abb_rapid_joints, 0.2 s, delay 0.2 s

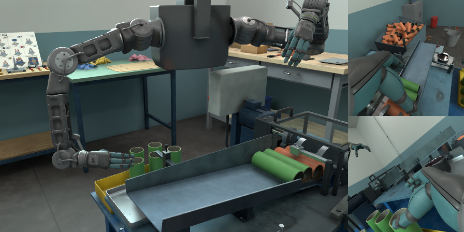R joints 47 76 -125 77 28 82 82, 235 -379 213, -24 93 -27, 92 30 24, 84, tips 15 -3 125, 21 96 125, 4 96 125, -13 97 122. L joints 55 68 -32 126 101 -77 29, 411 184 579, -25 -32 -91, -84 54 4, 96, tips 15 12 123, 21 -106 124, 4 -106 125, -13 -107 122. Torso joints 304. Base. Camera 1273 -561 739, -88 33 -33, 35 94 -1
T_ROB_R: MoveAbsJ [47.4,76.2,-124.8,77.5,27.9,82.4,82.2], vmax, fine, tool0;
T_ROB_R: g_MoveTo 84.0;
T_ROB_R: Set_thumb [15.5,-2.9,124.5];
T_ROB_R: Set_index [20.9,96.4,125.3];
T_ROB_R: Set_middle [4.1,96.0,125.2];
T_ROB_R: Set_ring [-12.7,97.2,121.6];
T_ROB_L: MoveAbsJ [55.3,68.5,-32.3,126.2,101.3,-76.6,29.0], vmax, fine, tool0;
T_ROB_L: g_MoveTo 96.0;
T_ROB_L: Set_thumb [15.1,12.0,123.1];
T_ROB_L: Set_index [21.1,-105.7,124.2];
T_ROB_L: Set_middle [4.0,-106.3,125.3];
T_ROB_L: Set_ring [-12.5,-106.8,121.6];
Set_torso [304.1];
Set_base [0.0,0.0,0.0];

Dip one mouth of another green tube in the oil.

T_ROB_R: MoveAbsJ [33.9,62.6,-121.6,57.5,34.2,86.7,91.4], vmax, fine, tool0;
T_ROB_R: g_MoveTo 84.1;
T_ROB_R: Set_thumb [15.5,-3.2,124.5];
T_ROB_R: Set_index [20.8,96.6,125.0];
T_ROB_R: Set_middle [3.7,96.2,125.1];
T_ROB_R: Set_ring [-12.6,97.3,121.6];
